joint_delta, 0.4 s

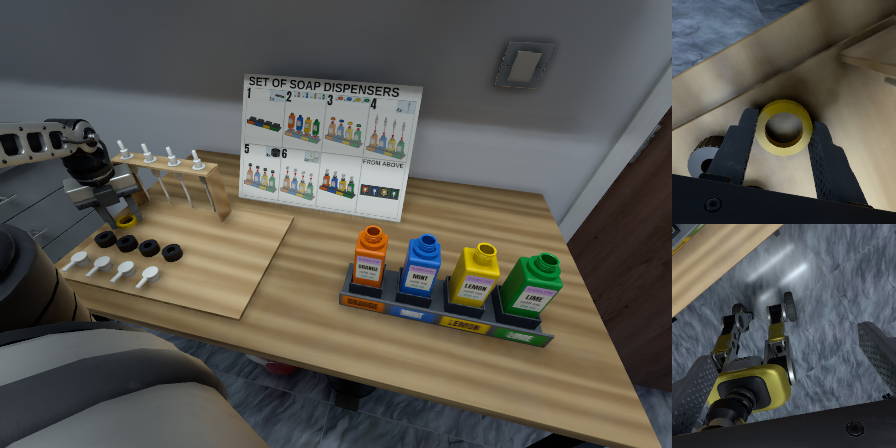R joints 149 47 -101 101 136 -113 59, 310 -211 444, 0 0 -100, 0 -100 0, 110. L joints 84 97 -111 57 -78 63 -149, 220 740 28, 3 10 -99, 96 -29 0, 40. Torso joints 478. Base. Head 37 42. Camera 107 50 468, 59 45 -67, 60 -80 0

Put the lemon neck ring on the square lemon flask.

L512554617615397600573489 B500500500 E499499
